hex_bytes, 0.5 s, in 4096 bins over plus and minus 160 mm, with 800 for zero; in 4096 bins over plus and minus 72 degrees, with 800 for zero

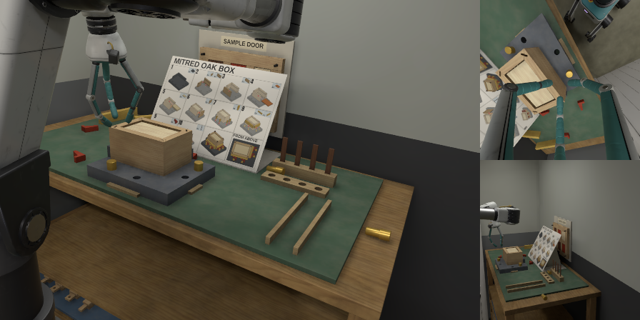R -276 277 868, 5 99 15, -100 5 2, 37, tips 0 -25 200, 21 13 200, -22 13 199. Base. Camera 456, 3 39 92, 100 -8 0

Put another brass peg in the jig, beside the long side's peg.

69925A95D7BA74F98EC988008008007FA7EF7F4800800800800800800
